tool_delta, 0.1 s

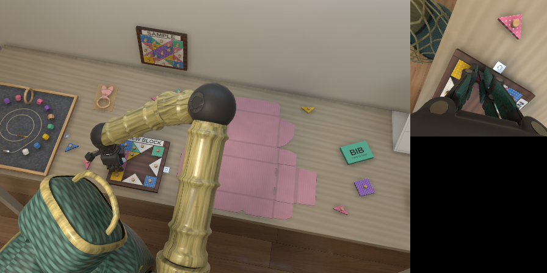R -287 1416 628, 0 100 0, -7 0 100, 15. Base. Camera 2251, 3 88 47, 100 -3 0

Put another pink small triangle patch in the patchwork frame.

R503500478500501500506 B500500500
